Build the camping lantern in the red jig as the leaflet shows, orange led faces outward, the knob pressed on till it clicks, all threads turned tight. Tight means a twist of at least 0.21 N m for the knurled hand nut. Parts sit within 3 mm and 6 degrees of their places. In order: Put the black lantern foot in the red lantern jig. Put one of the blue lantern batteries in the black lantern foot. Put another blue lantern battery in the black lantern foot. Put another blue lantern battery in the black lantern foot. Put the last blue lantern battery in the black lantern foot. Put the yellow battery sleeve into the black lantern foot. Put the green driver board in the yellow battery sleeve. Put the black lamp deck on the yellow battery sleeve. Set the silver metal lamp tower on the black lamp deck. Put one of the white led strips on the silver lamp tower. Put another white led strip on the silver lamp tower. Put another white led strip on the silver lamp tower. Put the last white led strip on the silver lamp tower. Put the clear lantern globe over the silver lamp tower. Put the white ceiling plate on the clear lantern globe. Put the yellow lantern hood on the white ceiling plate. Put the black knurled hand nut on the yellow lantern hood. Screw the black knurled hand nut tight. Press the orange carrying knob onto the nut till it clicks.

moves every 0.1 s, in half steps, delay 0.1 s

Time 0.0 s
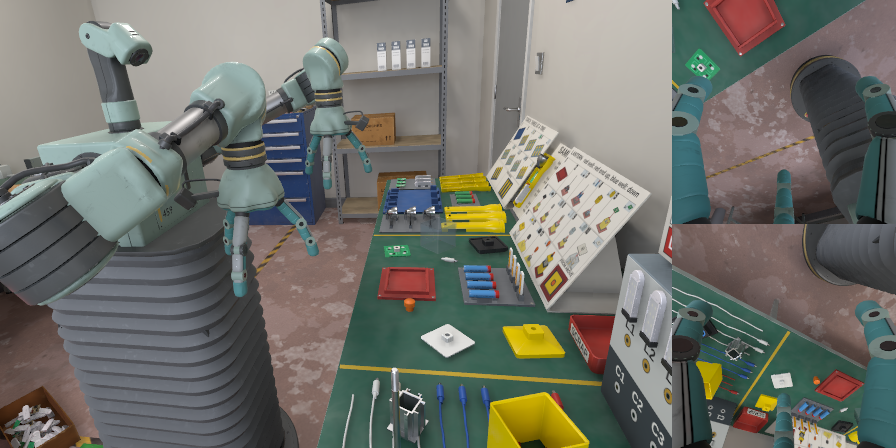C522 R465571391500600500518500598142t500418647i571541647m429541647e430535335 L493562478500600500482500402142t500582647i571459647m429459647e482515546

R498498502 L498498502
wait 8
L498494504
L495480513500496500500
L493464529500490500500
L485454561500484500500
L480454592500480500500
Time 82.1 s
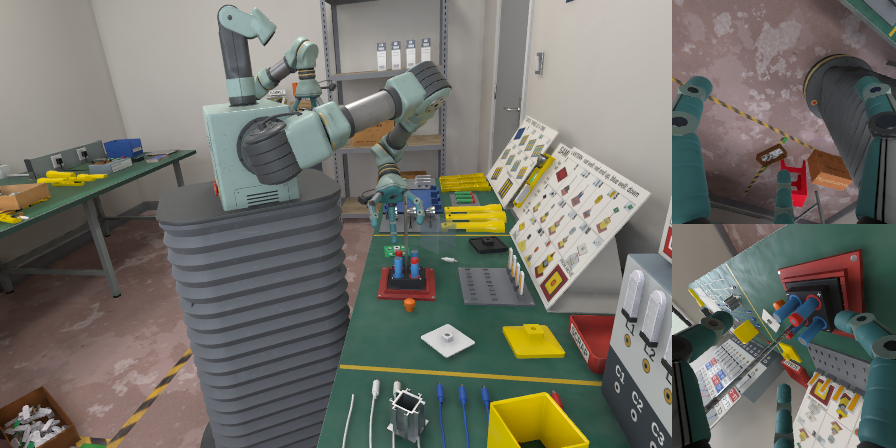C522 R529602490499564423586539532109t500437647i554531647m445532647e545520484 L472550623500600500576500435142t500582647i571459647m429459647e412526635

R498446498e500448504 L498444498e502446500
R500446498e500448504 L498444498e502444500
R500440498e500446504 L498440498e502442500
R498438498e500444504 L498438498e502440500
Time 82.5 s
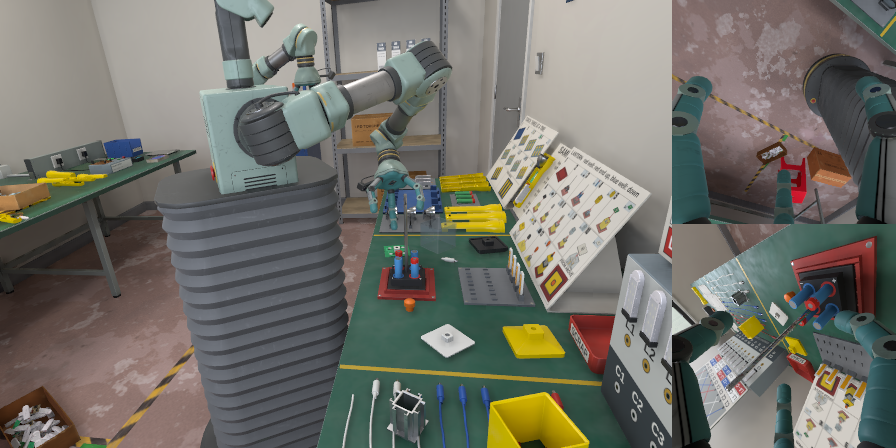C522 R529593490499564423586539532110t500437647i554531647m445532647e545510484 L472541623500600500576500435142t500582647i571459647m429459647e412516635

R498438498e498442504 L498436498e502440500
R498446498e499448506 L496444496e502446500
R498458496e499458508 L496456496e500454502
Re501478506 L496474498
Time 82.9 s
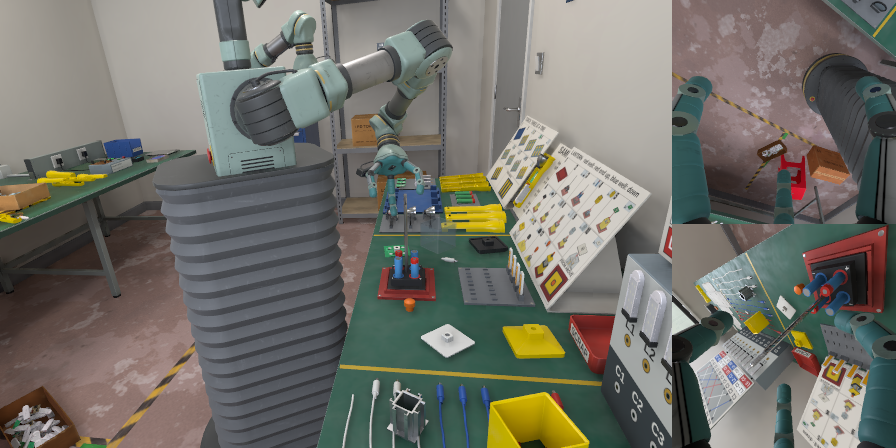C522 R529583490499564423586539532110t500437647i554531647m445532647e545500484 L472531623500600500576500435142t500582647i571459647m429459647e412506635

L498488498
R498498498 L498496498
hold
hold
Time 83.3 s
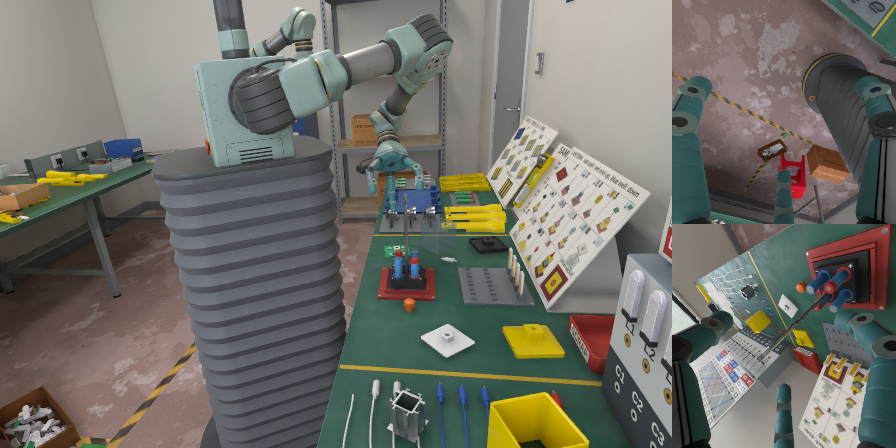C522 R529581490499564423586539532110t500437647i554531647m445532647e546498484 L472529624500600500576500435142t500582647i571459647m429459647e411503635

hold
hold
R499474490496508496500
R502452478495518489500
R510434447490536481500
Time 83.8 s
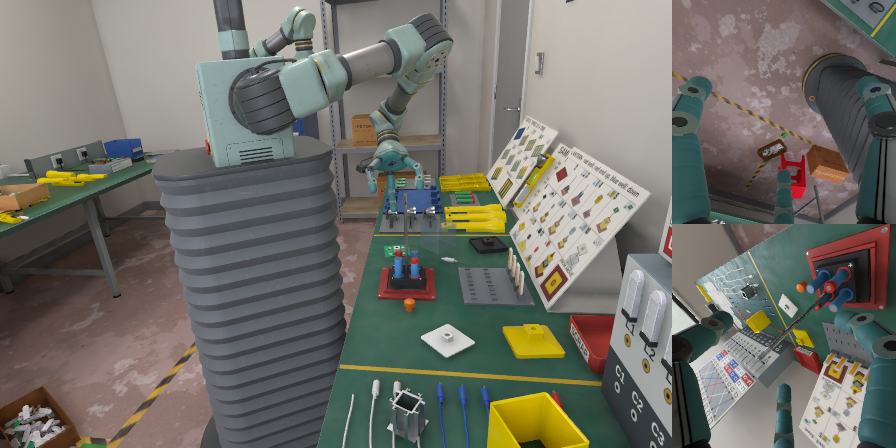C522 R529580490499564423587539531110t500437647i554531647m445532647e546497484 L472529623500600500576500435142t500582647i571459647m429459647e411503635

R517430411489550473500
R523440376487558466500
R526452354490560465500e528466350
R527470344492558463500e527488326
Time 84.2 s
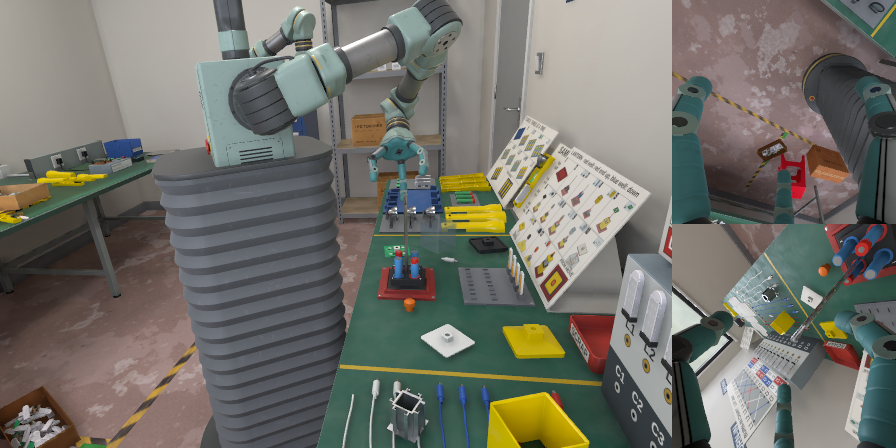C522 R531570478488560421596527507110t500437647i554531647m445532647e548489471 L472529624500600500576500435142t500582647i571459647m429459647e411503635

R527480342496554463500e519506307
R527490340498550464500e503512303
R525496340498548464500e485516301
R525502340500546464500e466518307
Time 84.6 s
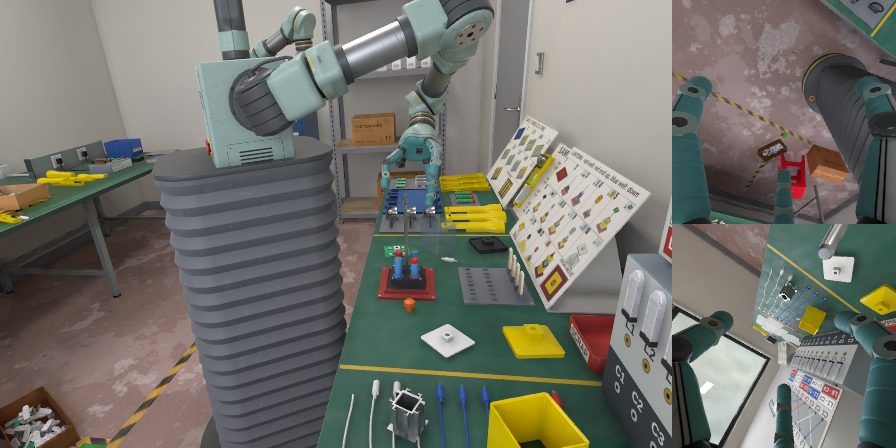C522 R536566453476562425596506475110t500437647i554531647m445532647e552488439 L472529623500600500576500435142t500582647i571459647m429459647e411503635

R525506340502546462500e446524305
R525512340504544462500e430532311
R525518340506542460500e413540320
R525524340506540460500e401542335
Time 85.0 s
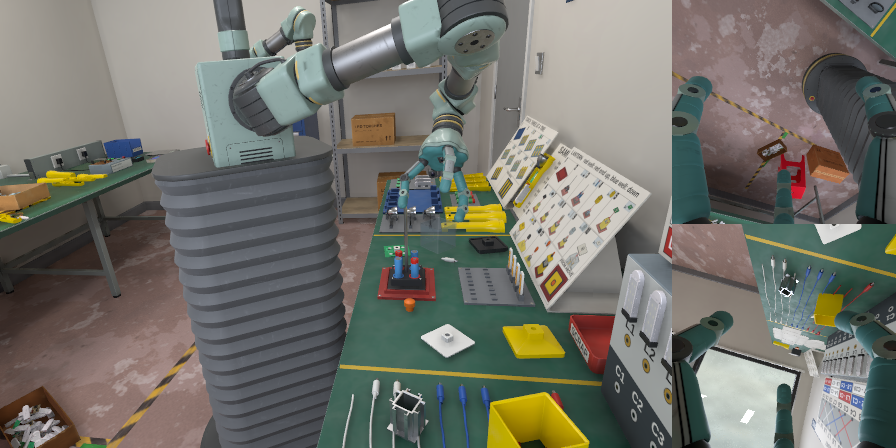C522 R541567427471569434585487449110t500437647i554531647m445532647e544491406 L472529623500600500576500435142t500582647i571459647m429459647e411503635

R527528342508538459500e390554347
R527534344509538457500e380566361
R524542348511536455500e373592374
R522552349513536455500e365612387
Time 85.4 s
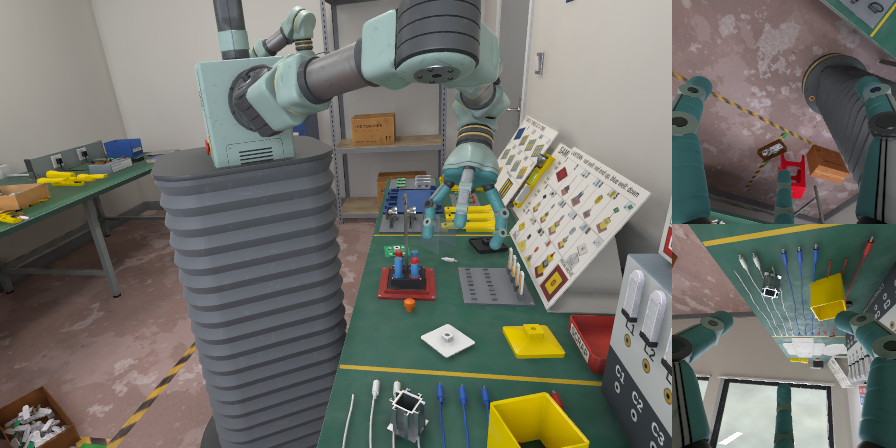C522 R546572401473579445566473430110t500437647i554531647m445532647e526500378 L472528623500600500576500435142t500582647i571459647m429459647e411503635

R522560353515534453500
R521572357515534451500e369600430
R518584369515532449500e381570451 Le502496498
R513596393515530449500e401540465
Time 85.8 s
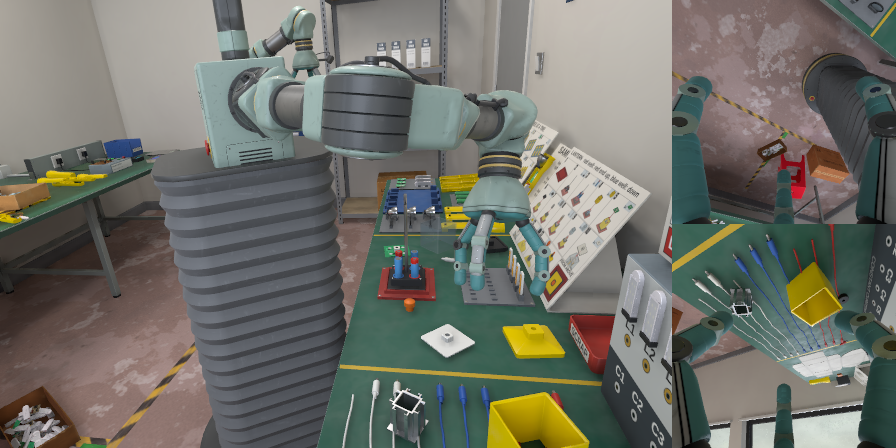C522 R550583377484589457541467415110t500437647i554531647m445532647e503518361 L472528623500600500576500435142t500582647i571459647m429459647e411503635

R509600418515526453500e422518476
R505588448512518463500e455504487
R505566476509508477500e486498497
R505538494e502494500
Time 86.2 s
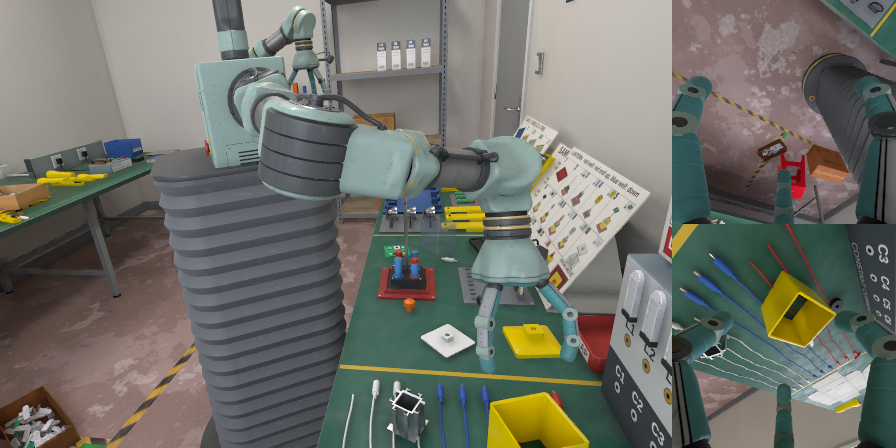C522 R552599362501594466518467407110t500437647i554531647m445532647e489524356 L472528623500600500576500435142t500582647i571459647m429459647e411503635

R502518500
R500504502500500498500
hold
hold
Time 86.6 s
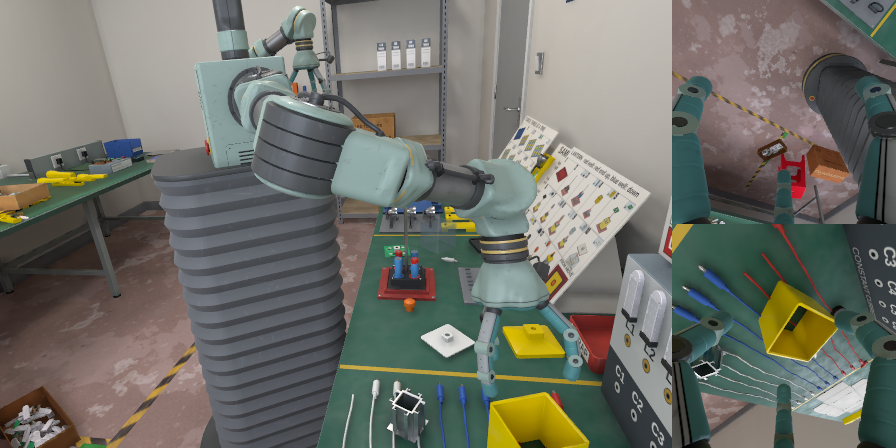C522 R553604361505595468516467407110t500437647i554531647m445532647e489523356 L472528623500600500576500435142t500582647i571459647m429459647e411503635

hold
hold
hold
R500496502
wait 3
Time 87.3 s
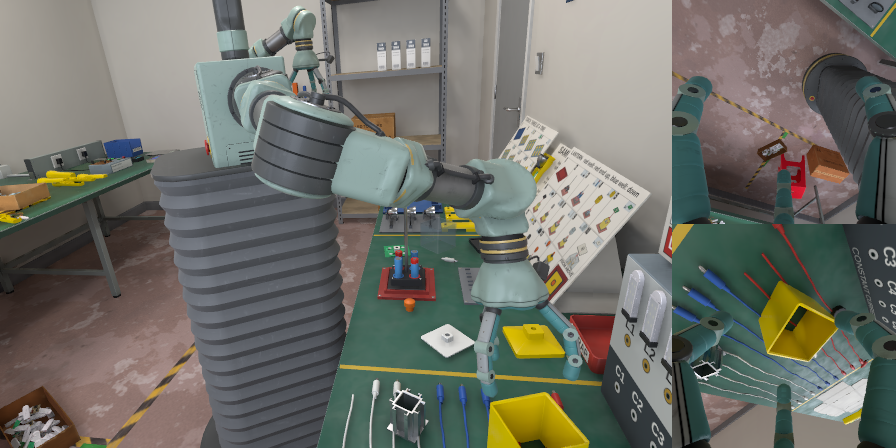C522 R553604361505594468515467407110t500437647i554531647m445532647e489523356 L472528623500600500576500435142t500582647i571459647m429459647e411503635

R499516494
R499538486
R501558476
R501564472e533494508
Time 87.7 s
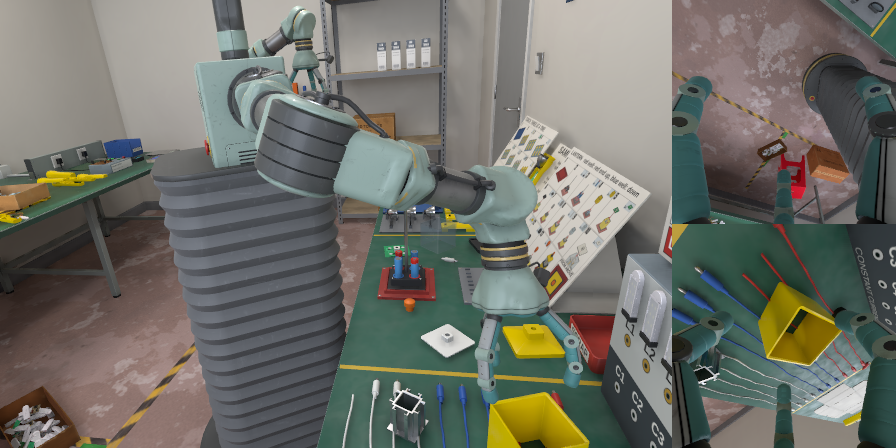C522 R553608360505594468515467407110t500437647i554531647m445532647e490523356 L472528623500600500576500435142t500582647i571459647m429459647e411503635

R501558476e533492508
R499546486e529494509
R499526494e519498506
hold
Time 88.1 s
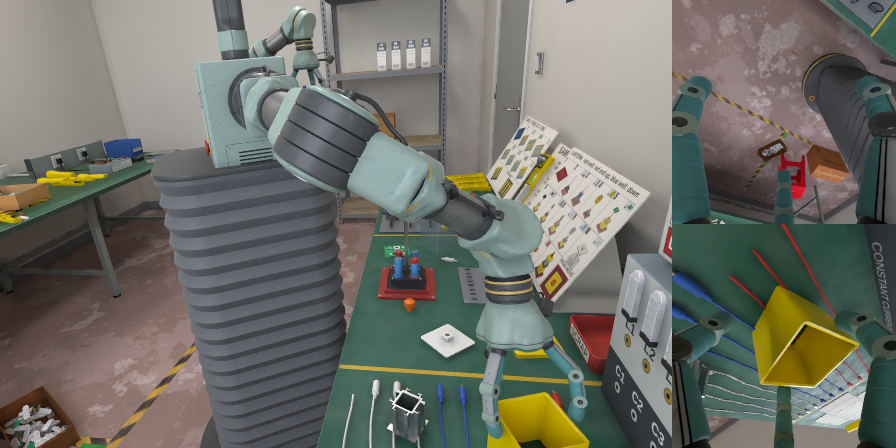C522 R554618357505594468515467407110t500437647i554531647m445532647e495522358 L472528623500600500576500435142t500582647i571459647m429459647e411503635

hold
Rt500506500i497498500m503499500
Rt500512500i490495500m509495500
Ri490495500
Rt500501500i499500500m499500500
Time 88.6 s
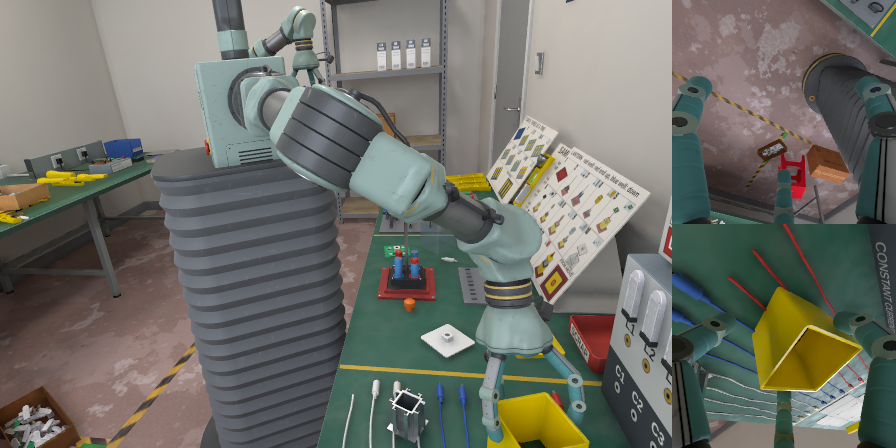C522 R554618356505594468515467407102t500443647i552529647m448530647e496522358 L472528623500600500576500435142t500582647i571459647m429459647e411503635

Rt500497500i497499500m502499500
Rt500499500i493496500m507496500
Rt500503500
R498498500t500506500i490495500m510495500
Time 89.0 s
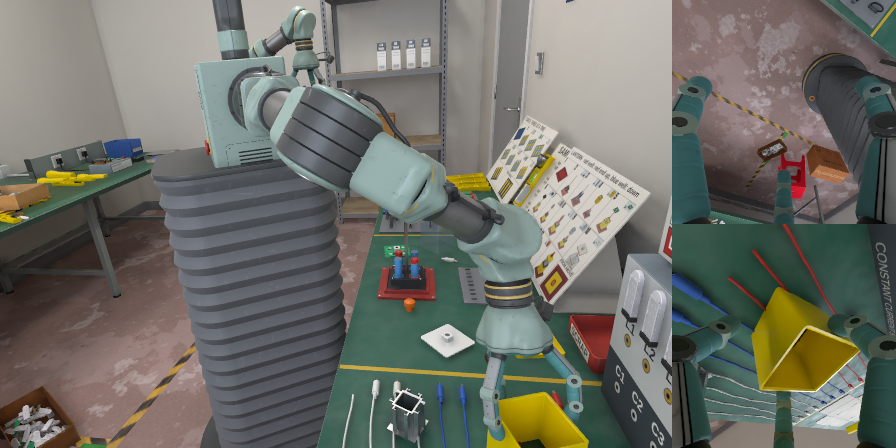C522 R554618356505594468515467407095t500445647i548527647m451528647e496522358 L472528623500600500576500435142t500582647i571459647m429459647e411503635

hold
hold
hold
hold
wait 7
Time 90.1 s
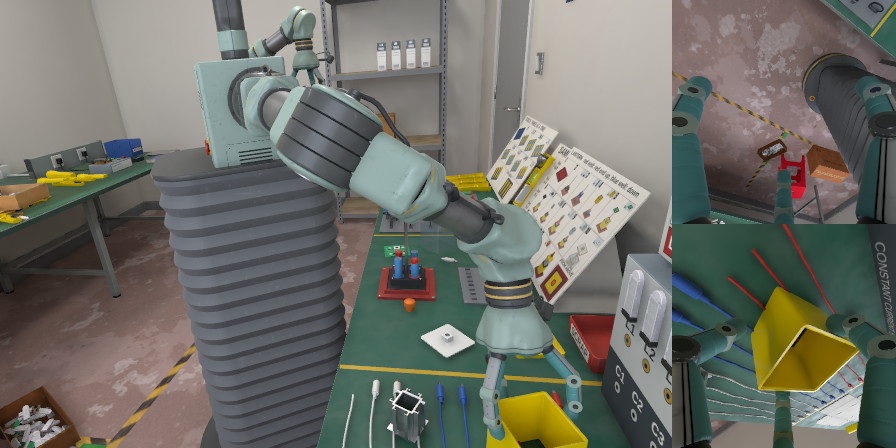C522 R554618356505594468515467407090t500451647i548526647m451527647e496522358 L472528623500600500576500435142t500582647i571459647m429459647e411503635

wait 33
R498476502
R497448506
R497410514500504500500
R493382525500506500500
R491364547500508500500
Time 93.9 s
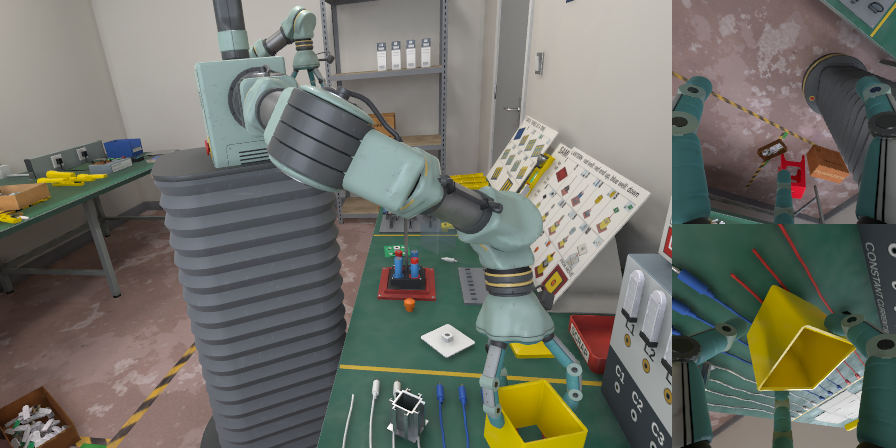C522 R554612357505595468515467407089t500451647i548524647m451525647e493521357 L472528623500600500576500435142t500582647i571459647m429459647e411503635

R489360569500508500500
R486366591500508500500
R485376607500508500500
R481388621500510500500
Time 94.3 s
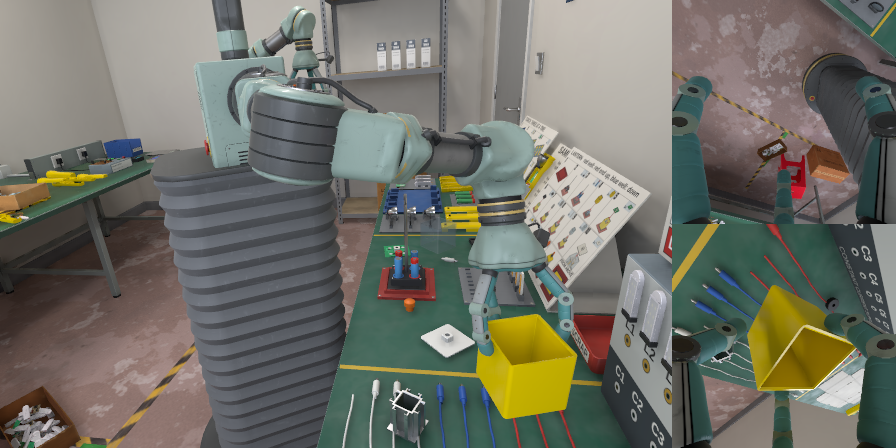C522 R552590367504595468511468406089t500451647i548524647m451525647e488519355 L472528623500600500576500435142t500582647i571459647m429459647e411503635

R480400631500510502500
R479410639500510502500
R479418645500510502500
R478426649500510500500
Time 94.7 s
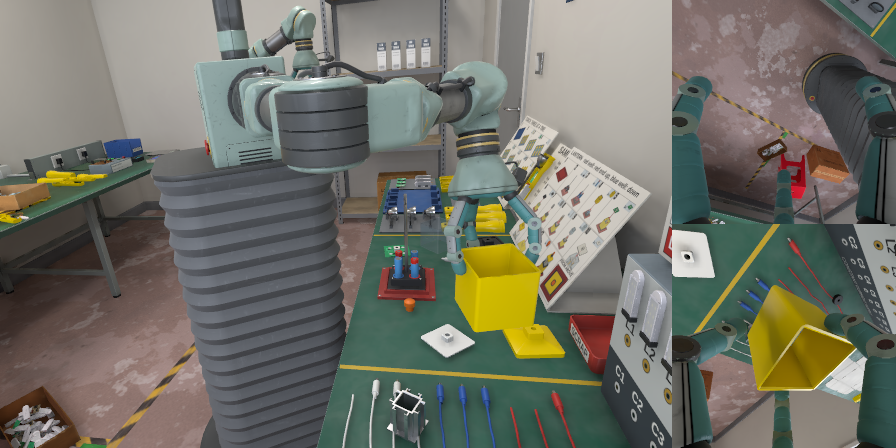C522 R549573388503595468506468406089t500451647i548524647m451525647e497517358 L472528623500600500576500435142t500582647i571459647m429459647e411503635

R476434652500510500500e626470568 Le500500500
R476440654500510502500e632450584
R476444654500510502500e630432598
R475448656500510502500e625422612
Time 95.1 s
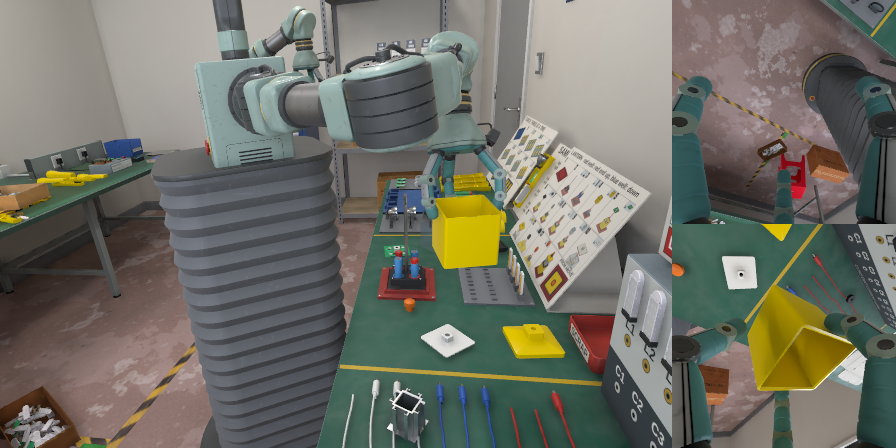C522 R545562413501595468501468405089t500451647i548524647m451525647e516514368 L472528623500600500576500435142t500582647i571459647m429459647e411503635

R475456658500510500500e619426627
R473462660500510500500e614444641
R473468660500512500500
R475476662502512502500
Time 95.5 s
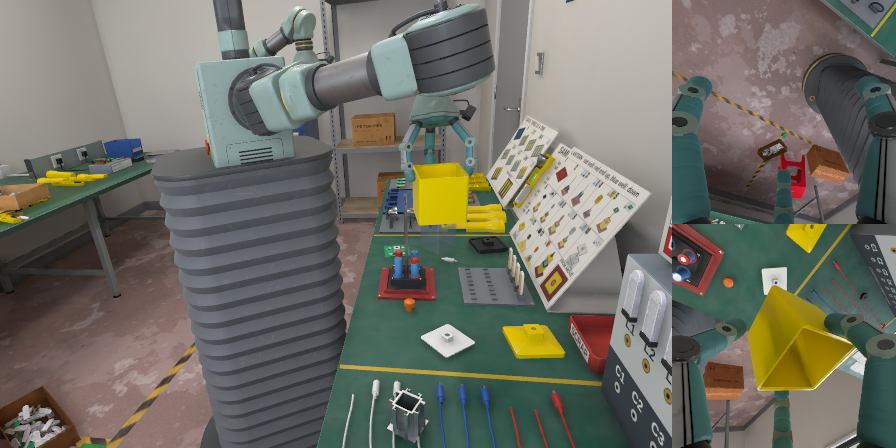C522 R541554438499594467496467406089t500451647i548524647m451525647e536502388 L472529623500600500576500435142t500582647i571459647m429459647e411503635

R475484662502512502500
R475494662502512500500
R476508652502512500500
R479532620502512500500e537528629
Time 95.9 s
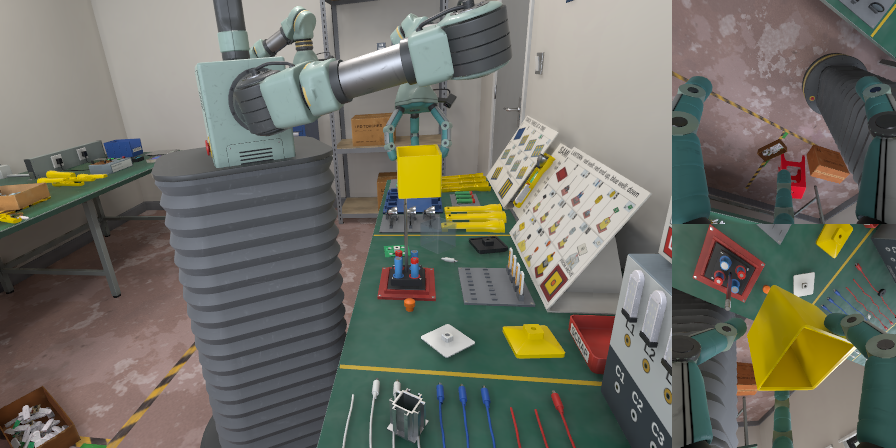C522 R537551466497594467490467406089t500451647i548524647m451525647e551500416 L472529623500600500576500435142t500582647i571459647m429459647e411503635

R485554581502510500500
R492568539
R495574512502504500500
R498574500
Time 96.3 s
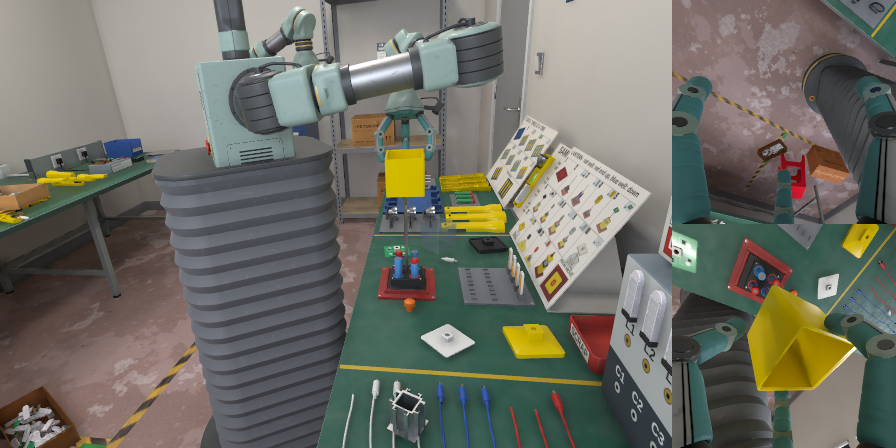C522 R534558483495594468484467407089t500451647i548524647m451525647e556506434 L472529624500600500576500435142t500582647i571459647m429459647e411503635

R498574496
R498574498
R498574498
R498574498
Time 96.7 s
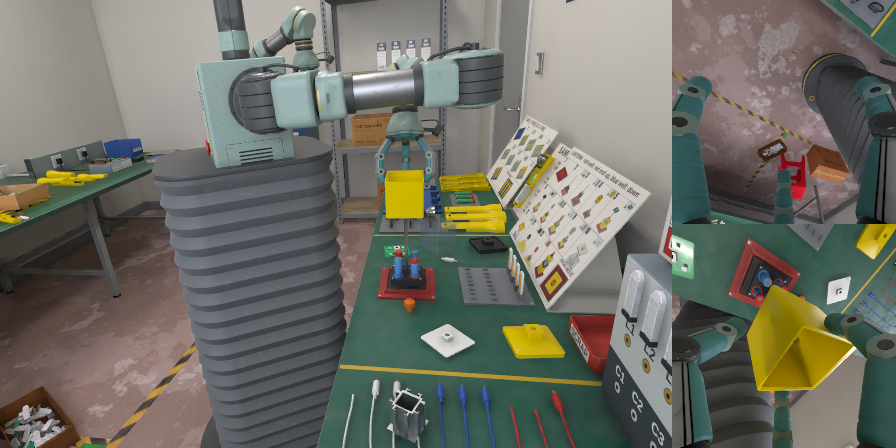C522 R534571483494595468483467407089t500451647i548524647m451525647e556515434 L472528623500600500576500435142t500582647i571459647m429459647e411503635

R498574498
R498574498
R498574496
R498574498
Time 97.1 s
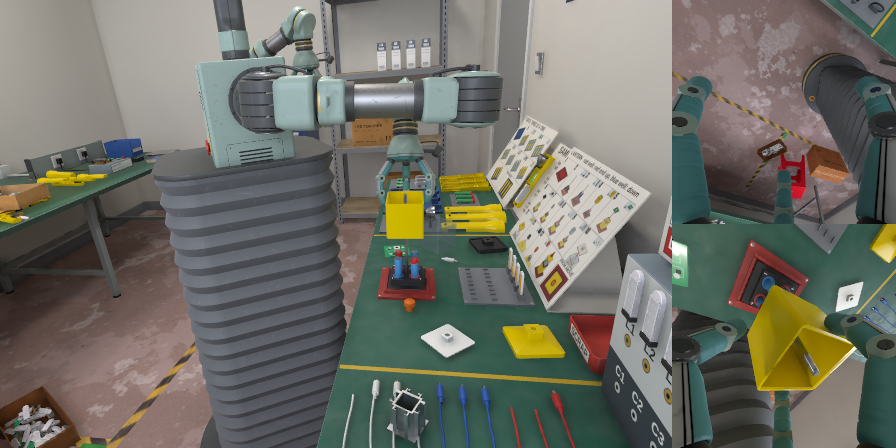C522 R534584483494595468483467407089t500451647i548524647m451525647e556524434 L472529623500600500576500435142t500582647i571459647m429459647e411503635

R498574498e494554499
R498572498e492554501
R498572498e490556499
R498564496
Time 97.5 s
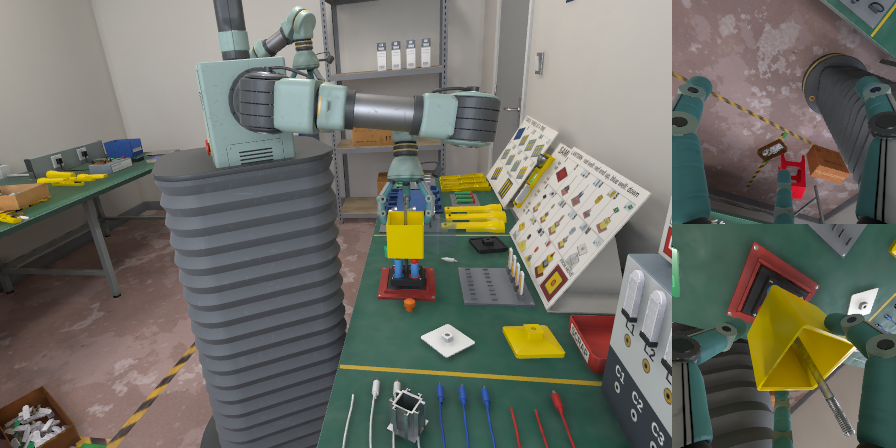C522 R534596483494595468483468407089t500451647i548524647m451525647e555533434 L472529623500600500576500435142t500582647i571459647m429459647e411503635

R498556498
R498536498
hold
hold
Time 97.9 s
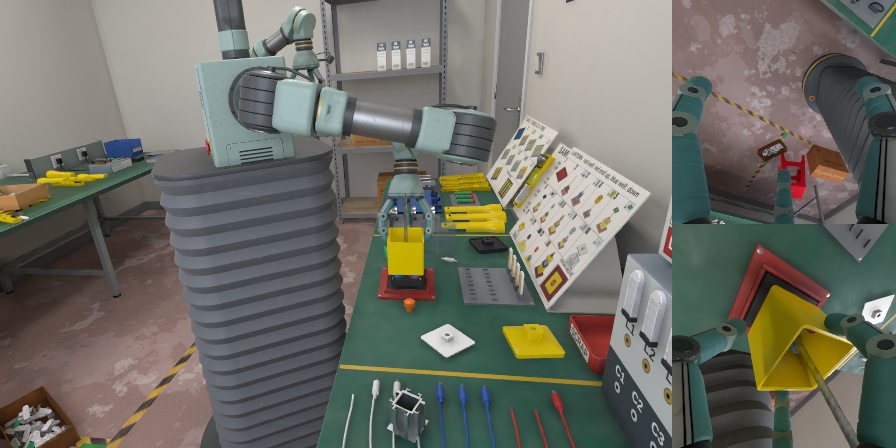C522 R534607483494595468483467407089t500451647i548524647m451525647e554540434 L472529623500600500576500435142t500582647i571459647m429459647e411503635

hold
hold
hold
hold
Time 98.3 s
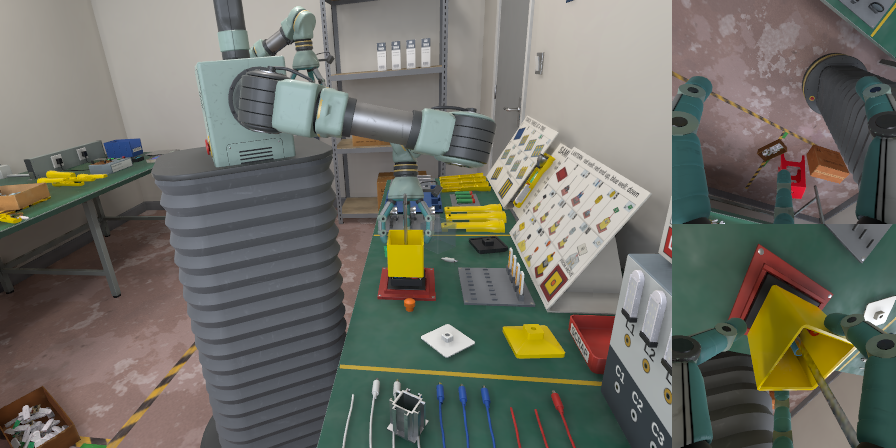C522 R534607483494595468483468407089t500451647i548524647m451525647e554540434 L472529623500600500576500435142t500582647i571459647m429459647e411503635

R498498496
R499498494
hold
hold
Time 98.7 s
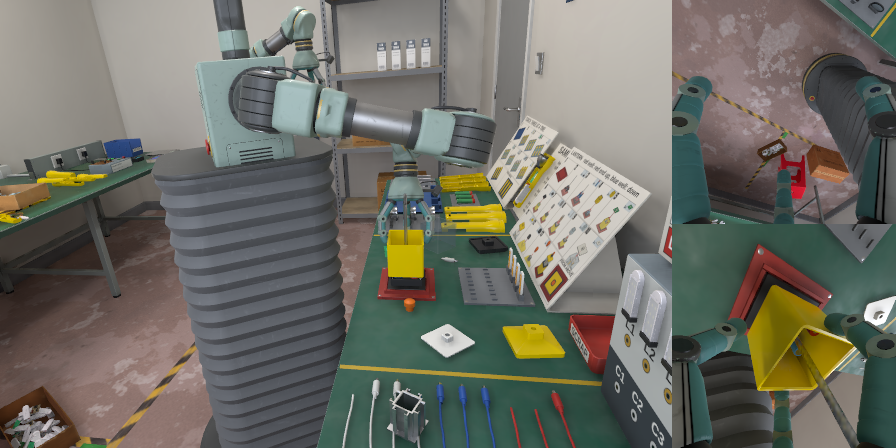C522 R534607483494595468483468407089t500451647i548524647m451525647e554540434 L472529623500600500576500435142t500582647i571459647m429459647e411503635

hold
hold
R500498498498500500500
R500504498494500499500
R500508496492500501500
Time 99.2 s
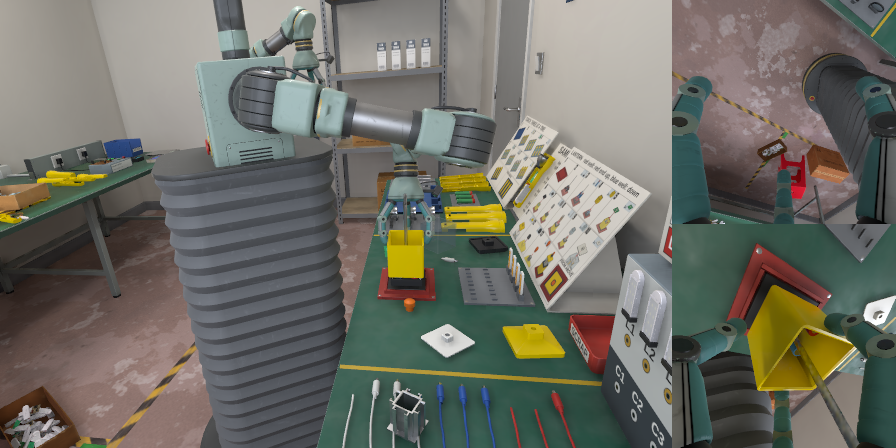C522 R534607483494595468483468407089t500451647i548524647m451525647e554540434 L472529623500600500576500435142t500582647i571459647m429459647e411503635

R498512496492500501500
R498512496
R496512498
R498512498
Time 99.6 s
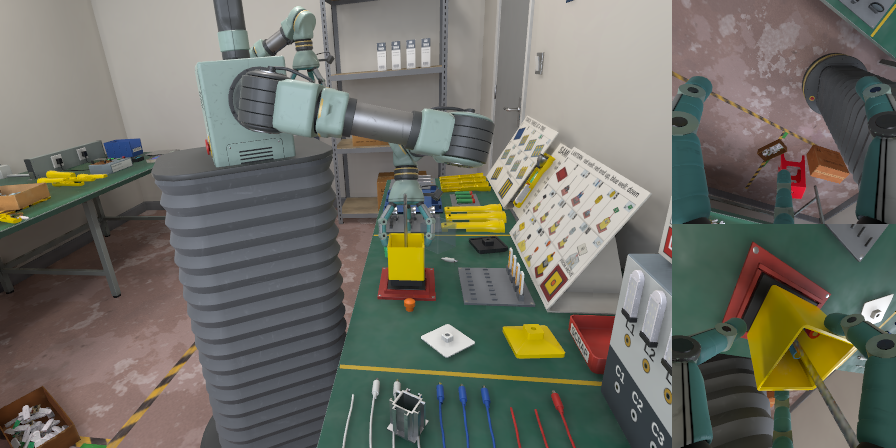C522 R534609482494593464484463408089t500451647i548524647m451525647e554540436 L472529624500600500576500435142t500582647i571459647m429459647e411503635

R498512498
R498514498
R498514498
R498514498
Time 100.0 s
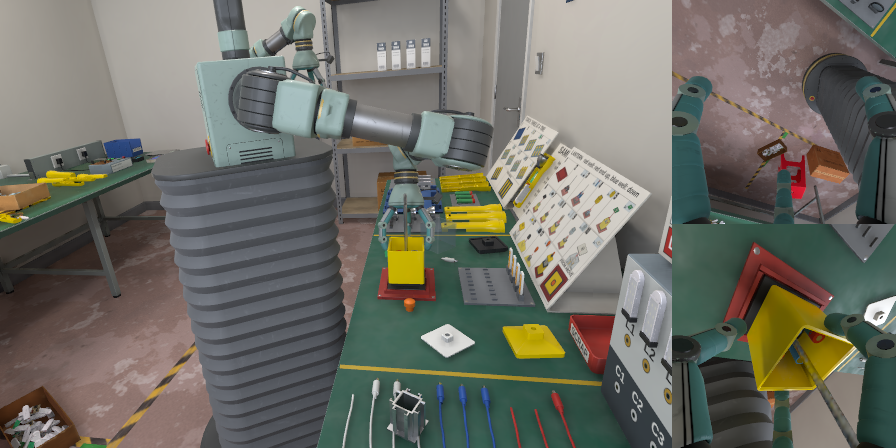C522 R534612482494593464483463408089t500451647i548524647m451525647e553542436 L472529623500600500576500435142t500582647i571459647m429459647e411503635

R500512498
hold
hold
hold
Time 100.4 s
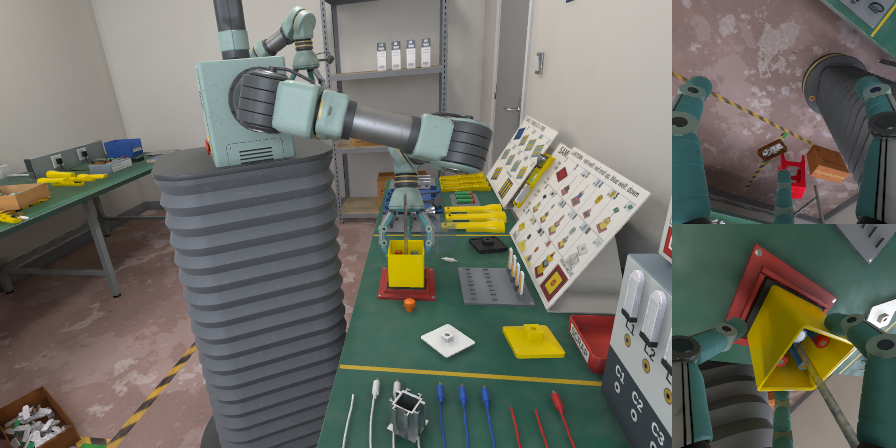C522 R534614482494593464483463409089t500451647i548524647m451525647e553543437 L472529623500600500576500435142t500582647i571459647m429459647e411503635

hold
Rt500498500i494500500m506500500
Rt500492500i501504500m500503500
Rt500489500i505506500m497505500
Ri505506500m497505500
Ri505505500m497504500
Ri502502500
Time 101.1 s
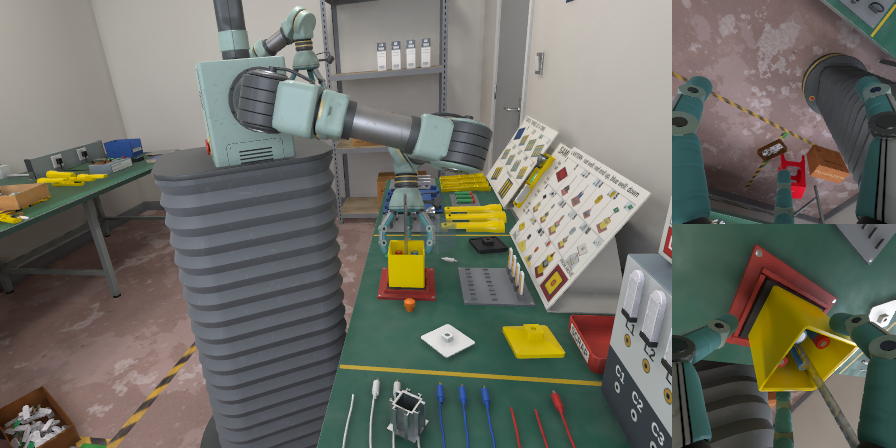C522 R535614482494593464483463409102t500441647i551529647m449529647e553543437 L472529623500600500576500435142t500582647i571459647m429459647e411503635

Rm499500500
Ri500499500
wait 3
R498474498
R498446498
R498408498
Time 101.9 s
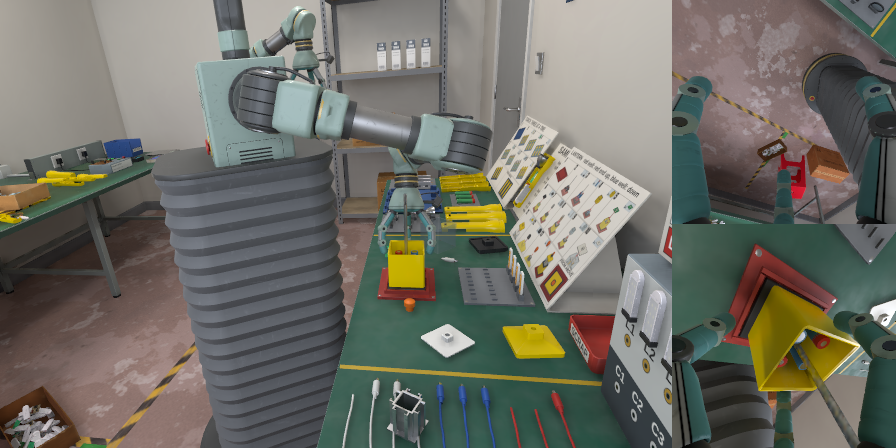C522 R534614482494593464484463409106t500440647i553530647m447530647e553543437 L472529623500600500576500435142t500582647i571459647m429459647e411503635

R498388498
R498372498
R498368498e512418497
R498366498
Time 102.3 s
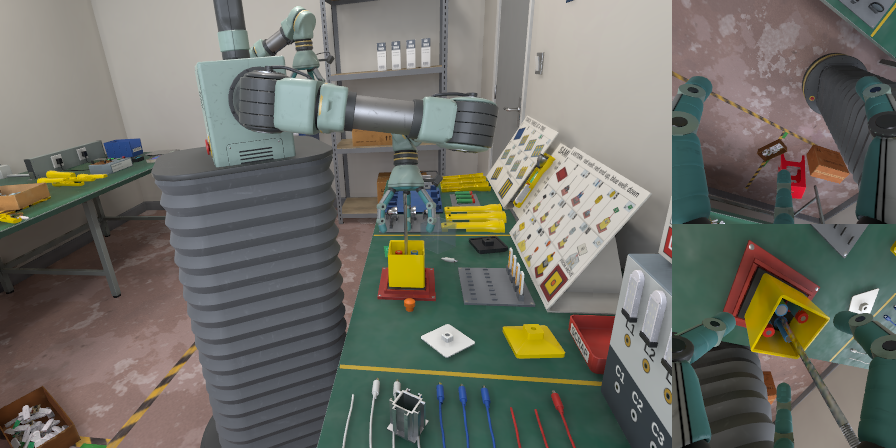C522 R534597482494593464483464408106t500440647i554530647m447530647e556532436 L472529623500600500576500435142t500582647i571459647m429459647e411503635

R498368498500502500500t500504500i497499500m503499500
R498370498498506500500t500511500i491495500m509495500
R498378500498514496500t500511500i491495500m509495500
R499408508493534487500t500508500i491495500m509495500
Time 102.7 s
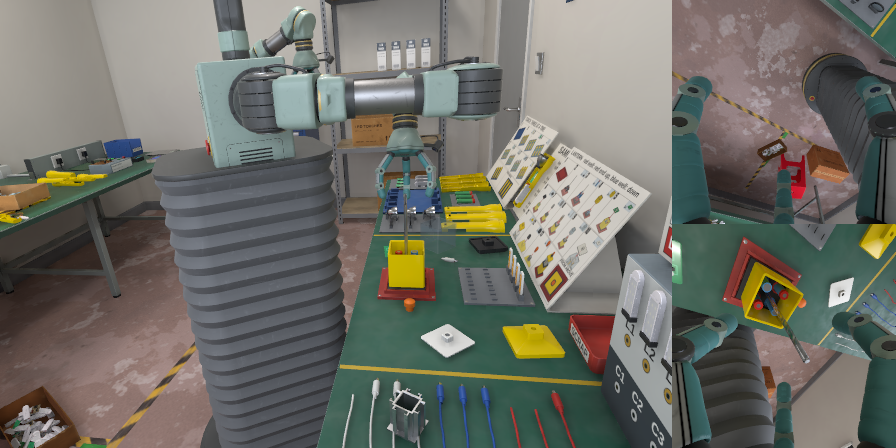C522 R534575482494593464482464408100t500443647i551529647m450529647e557518436 L472529623500600500576500435142t500582647i571459647m429459647e411503635

R498444516490556479500t500504500i490495500m510494500
R499478528487574470500t500503500i490494500m510494500e503490545
R498496538487582466500t500505500i490494500m510494500e502496555
R499508548486584464500t500511500i489494500m511494500e501498564
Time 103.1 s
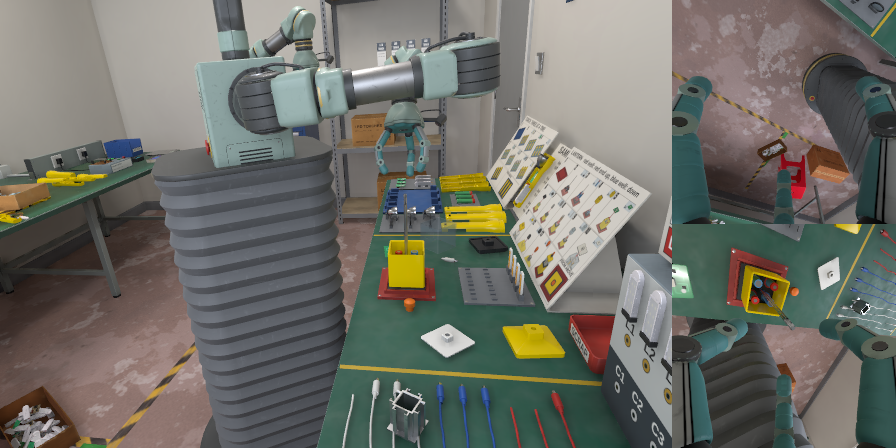C522 R534563485493592462456463418076t500452647i539523647m461522647e557510439 L472529623500600500576500435142t500582647i571459647m429459647e411503635

R498516552486584462500t500512500i489494500m511494500e499500570
R498522554486584462500t500512500i489493500m511493500e499510570
R500526556486582460500t500513499i489493499m511493499e496514572
R500534558486582460500t500513499i494497499m506497499e494520572
